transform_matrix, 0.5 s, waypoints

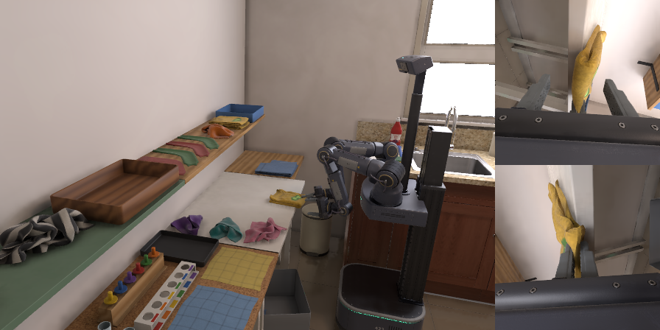R 507 -64 749, 95 19 -23, -24 1 -97, 8. L 460 55 752, 92 -33 -23, 24 -1 97, 75. Base. Camera 259 1991 1670, 27 -91 -33, -96 -29 1
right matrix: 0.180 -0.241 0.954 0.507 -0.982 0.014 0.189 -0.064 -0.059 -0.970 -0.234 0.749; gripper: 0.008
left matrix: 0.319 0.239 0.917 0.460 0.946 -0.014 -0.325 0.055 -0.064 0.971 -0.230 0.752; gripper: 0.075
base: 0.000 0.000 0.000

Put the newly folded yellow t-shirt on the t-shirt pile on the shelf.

right matrix: 0.180 -0.242 0.953 0.507 -0.982 0.014 0.189 -0.064 -0.059 -0.970 -0.235 0.749; gripper: 0.005
left matrix: 0.319 0.240 0.917 0.515 0.945 -0.015 -0.325 0.035 -0.064 0.971 -0.231 0.750
